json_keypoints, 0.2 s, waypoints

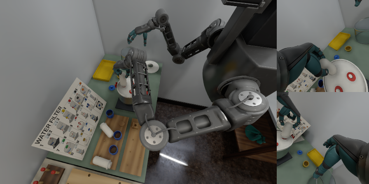R 509 -244 1114, 24 9 -97, 91 33 25, 96, tips 15 -12 123, 21 106 124, 4 106 125, -13 107 122. L 549 16 1059, 0 1 -100, -95 31 1, 38, tips 16 -21 124, 23 -74 125, 6 -74 125, -10 -40 64. Base. Camera 374 519 1638, 8 -56 -82, -98 -19 3
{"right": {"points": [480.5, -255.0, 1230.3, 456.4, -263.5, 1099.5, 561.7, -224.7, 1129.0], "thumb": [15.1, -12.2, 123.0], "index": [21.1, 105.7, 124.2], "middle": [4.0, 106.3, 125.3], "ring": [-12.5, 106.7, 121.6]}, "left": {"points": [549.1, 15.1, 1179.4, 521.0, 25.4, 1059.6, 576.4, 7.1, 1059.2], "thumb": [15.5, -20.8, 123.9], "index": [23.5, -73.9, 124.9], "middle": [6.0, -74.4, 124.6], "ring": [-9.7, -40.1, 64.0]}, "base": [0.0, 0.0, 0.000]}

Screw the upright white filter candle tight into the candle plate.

{"right": {"points": [480.2, -254.4, 1230.2, 456.0, -262.9, 1099.4, 561.3, -224.1, 1128.8], "thumb": [14.9, -12.0, 123.1], "ring": [-12.6, 106.7, 121.6]}, "left": {"points": [549.1, 15.8, 1179.4, 532.7, 31.9, 1059.6, 563.7, 1.6, 1059.1], "thumb": [16.2, -30.7, 122.3], "index": [23.1, -68.5, 124.1], "middle": [6.1, -70.1, 123.4], "ring": [-9.7, -40.1, 61.1]}, "base": [-0.3, 0.1, 0.000]}
